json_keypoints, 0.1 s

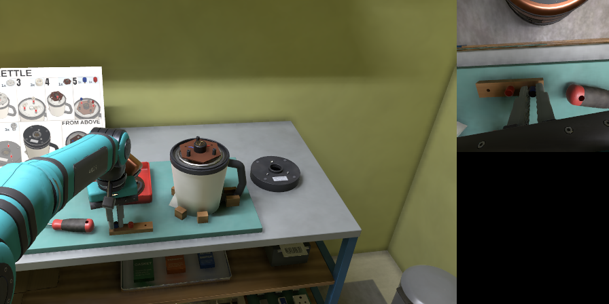R 396 -276 49, 0 0 -100, 23 97 0, 11. Base. Camera -412 10 811, 67 -51 -54, -57 -82 7
{"arm": {"points": [396.6, -276.0, 168.8, 392.5, -291.6, 48.9, 399.8, -261.0, 48.8]}, "base": [0.0, 0.0, 0.000]}

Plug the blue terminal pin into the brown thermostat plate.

{"arm": {"points": [397.0, -276.8, 190.5, 394.4, -286.9, 70.6, 399.0, -267.5, 70.5]}, "base": [0.0, -0.1, 0.000]}
